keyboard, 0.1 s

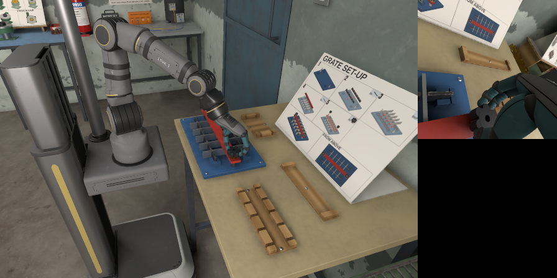R 74 478 641, 0 100 0, 84 0 -55, 25, tips 6 21 103, 22 57 105, 6 61 105. Base. Camera 1408, 0 57 82, 100 1 0

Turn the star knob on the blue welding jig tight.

> d1 x15 thumb 2 1 -1
